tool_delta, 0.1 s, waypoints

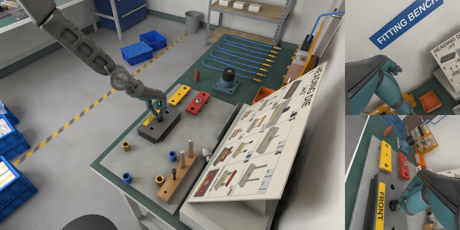R -71 588 543, 14 96 -26, 90 -2 43, 0, tips 15 39 124, 16 55 126, 6 45 63, -10 43 55. L 320 161 683, 0 100 0, -83 0 56, 96, tips 15 12 123, 21 -106 124, 4 -106 125, -13 -107 122. Camera 658, -2 74 67, 100 3 0

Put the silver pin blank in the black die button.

R499500497500500500500t502509497i501491497m500500500r500499501 L500500500
